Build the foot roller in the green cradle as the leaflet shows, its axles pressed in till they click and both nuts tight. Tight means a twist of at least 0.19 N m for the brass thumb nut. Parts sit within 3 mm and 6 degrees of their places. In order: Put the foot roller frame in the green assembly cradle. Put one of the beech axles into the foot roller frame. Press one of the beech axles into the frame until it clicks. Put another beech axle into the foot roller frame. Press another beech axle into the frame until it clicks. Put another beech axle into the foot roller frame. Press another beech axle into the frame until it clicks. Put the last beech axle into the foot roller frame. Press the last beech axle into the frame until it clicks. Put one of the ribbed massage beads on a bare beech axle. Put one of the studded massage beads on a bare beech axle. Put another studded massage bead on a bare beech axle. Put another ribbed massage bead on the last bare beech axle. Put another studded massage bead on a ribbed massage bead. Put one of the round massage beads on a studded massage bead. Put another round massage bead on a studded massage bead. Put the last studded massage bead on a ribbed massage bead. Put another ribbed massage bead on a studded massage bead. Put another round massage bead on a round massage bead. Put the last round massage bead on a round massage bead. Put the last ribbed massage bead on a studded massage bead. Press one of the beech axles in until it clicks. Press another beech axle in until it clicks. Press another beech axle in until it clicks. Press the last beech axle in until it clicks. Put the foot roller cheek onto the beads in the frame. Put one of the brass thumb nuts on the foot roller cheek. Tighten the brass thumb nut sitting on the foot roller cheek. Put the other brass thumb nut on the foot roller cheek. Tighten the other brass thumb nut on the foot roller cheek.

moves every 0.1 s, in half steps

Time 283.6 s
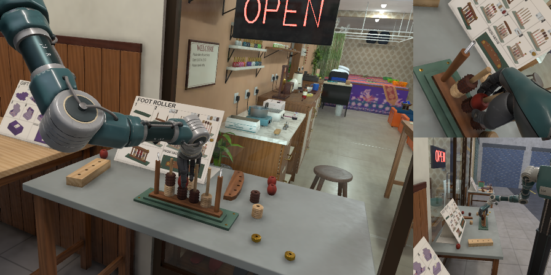C517 R491605474502600501490499599028t515525624i521568626m504568625r488562622l473565609e437540395

R497496501t501508498m500497499
Rt501507499i500495499
Rt501506499m500498499
hold
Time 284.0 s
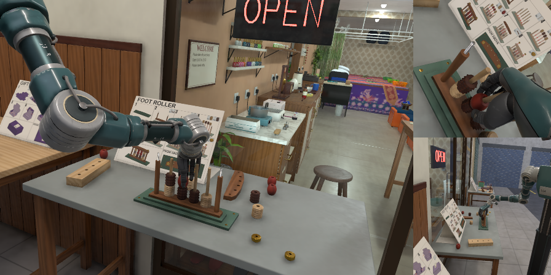C517 R491605474502600501490499599029t515524624i521568626m504568625r488562622l473565609e437540395

Rt500506499i499496499
Rt500503500i500498500m500499500
Rt500501500i501500500m500499500
Rt500499500i500501500m500501500r500501500l500501500
Rt500498500i500502500m500502500r500502500l500502500
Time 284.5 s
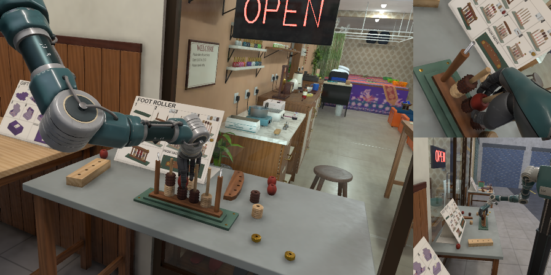C517 R491605474502600501490499599031t515522625i522569626m504568625r488563622l473565609e437540395

Rt500498500i500502500m500503500r500503500l500503500
Rt500497500i500503500m500503500r500504500l500504500
Rt500493500i500508500m500508500r500511500l500512500
Rt500488500i500513500m500513500r500517500l500517500
